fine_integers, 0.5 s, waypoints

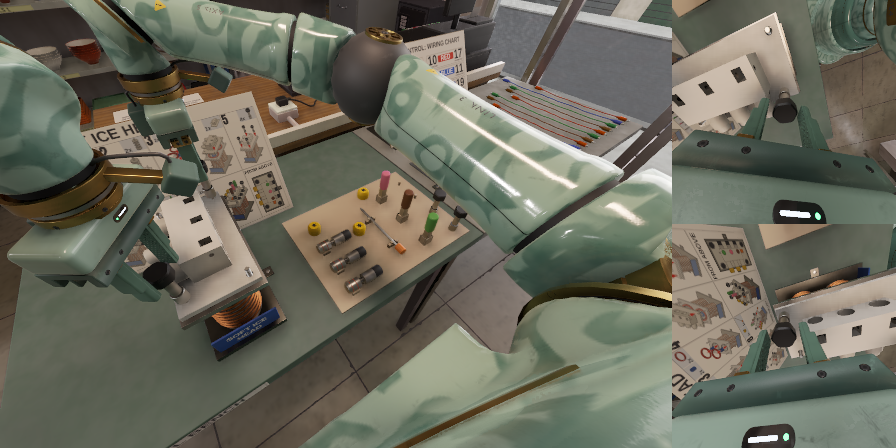R 584 -36 245, 1 0 -100, -100 6 -1, 41. L 395 55 246, 0 0 -100, -83 55 0, 41. Base. Camera 148 -42 520, 54 -35 -76, -54 -84 0
58403,-3634,24520,-21495,22794,-83,4106,39509,5503,24581,-14887,27657,69,4109,0,0,0

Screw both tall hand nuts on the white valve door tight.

58395,-3681,24501,-30261,8169,-85,4106,39498,5491,24574,-27129,15794,-3,4109,5,9,1
